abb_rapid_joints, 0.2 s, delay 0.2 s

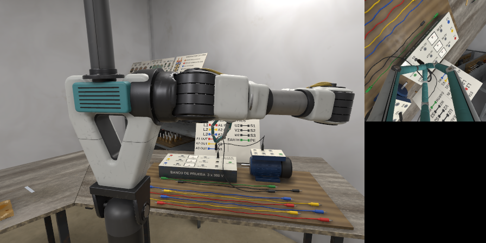R joints 76 65 -78 122 79 -64 39, 585 -198 1136, 33 35 -87, 87 25 43, 0, tips 0 -2 197, 4 2 201, -5 2 200. Torso joints 524. Base. Camera -462 -307 1461, 94 26 -21, 26 -97 -3
MoveAbsJ [75.9,64.8,-77.9,122.4,78.6,-64.3,38.8], vmax, fine, tool0;
g_MoveTo 0.0;
Set_thumb [0.0,-2.3,196.9];
Set_index [4.2,2.0,200.8];
Set_middle [-4.8,1.9,200.5];
Set_torso [524.0];
Set_base [0.0,0.0,0.0];

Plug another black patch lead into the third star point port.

MoveAbsJ [71.2,65.8,-82.5,121.7,65.5,-53.0,23.8], vmax, fine, tool0;
g_MoveTo 58.0;
Set_thumb [0.0,23.9,184.5];
Set_index [-35.9,-21.0,175.7];
Set_middle [35.3,-19.9,175.5];
Set_base [0.0,0.1,0.0];
